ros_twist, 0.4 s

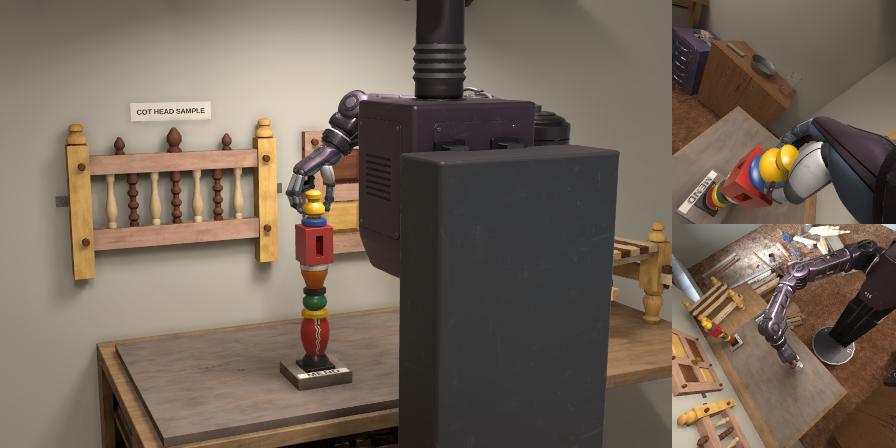R 597 -58 357, 0 1 -100, 7 100 1, 38, tips 12 12 105, 20 63 105, 5 62 105, -8 35 49, -18 34 45. Base. Camera -898 576 631, 89 -41 -19, -42 -91 0

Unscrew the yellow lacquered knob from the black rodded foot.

twist: {linear: {x: 0.000, y: -0.004, z: 0.002}, angular: {x: -0.01, y: 0.01, z: -1.74}}
gripper: {position: 0.047}
thumb: {thumb_x: 0.000, thumb_y: -0.008, thumb_z: 0.000}
index: {index_x: 0.000, index_y: 0.010, index_z: 0.000}
middle: {middle_x: 0.000, middle_y: 0.011, middle_z: 0.000}
ring: {ring_x: 0.000, ring_y: 0.000, ring_z: 0.000}
little: {little_x: 0.000, little_y: 0.000, little_z: 0.000}
cmd_vel: {linear: {x: 0.000, y: 0.000}, angular: {z: 0.000}}
